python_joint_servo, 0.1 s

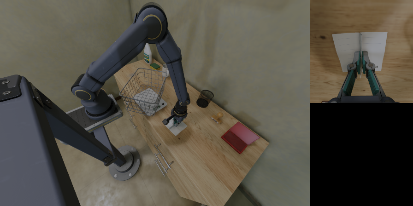R joints 33 47 -2 112 5 21 -42, 430 -219 15, 0 0 -100, -7 100 0, 3. Camera 153 -397 582, 36 52 -77, 82 -57 0
arm.servo_j([0.572, 0.817, -0.036, 1.956, 0.081, 0.367, -0.741])
arm.gripper.move(0.003)

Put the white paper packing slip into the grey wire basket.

arm.servo_j([0.571, 0.805, -0.038, 1.954, 0.080, 0.388, -0.740])
arm.gripper.move(0.000)
